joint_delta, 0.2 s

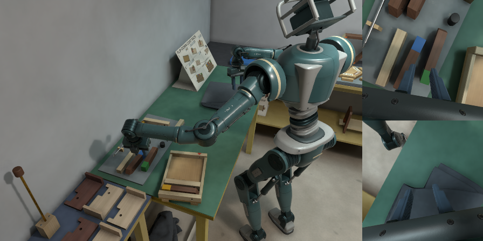R joints 66 10 -72 83 -104 103 -102, 428 8 141, -19 3 -98, 14 99 0, 40. L joints -26 65 42 59 -97 87 -87, 260 701 94, 25 -20 -95, -66 -76 -1, 30. Torso joints 423. Base. Camera -663 980 989, 70 -38 -60, -50 -87 -3

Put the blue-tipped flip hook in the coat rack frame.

R500500500499500500499500 L658555322394509507385500 B500500500
